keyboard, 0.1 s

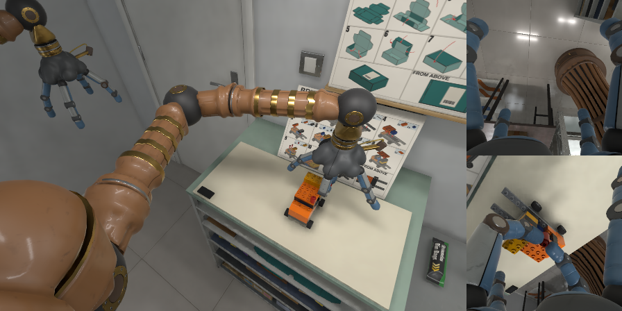R 237 595 430, 1 100 1, -60 1 -80, 11, tips 0 -15 163, 129 0 171, 0 16 163, -127 0 171. L -550 414 690, 0 100 0, 96 0 29, 195, tips 0 110 179, 110 0 179, 0 -110 179, -110 0 179. Base. Camera 748, -6 71 70, 100 9 0

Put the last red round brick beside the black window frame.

R> a22 f2 w1 x11
